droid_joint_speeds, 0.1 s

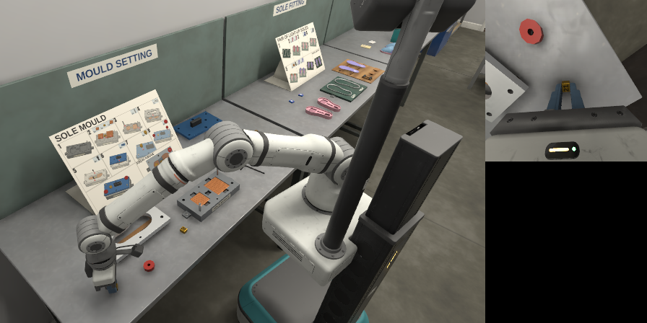R joints -75 62 60 0 57 10, 237 682 21, 0 0 -100, -91 41 0, 15. Torso joints 478. Base. Camera -323 750 885, 56 -52 -64, -64 -77 6

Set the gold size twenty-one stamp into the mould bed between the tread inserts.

[0.00, -0.14, 0.08, 0.00, 0.05, 0.00, 1.00, 0.001, 0.000, 0.000, 0.00]
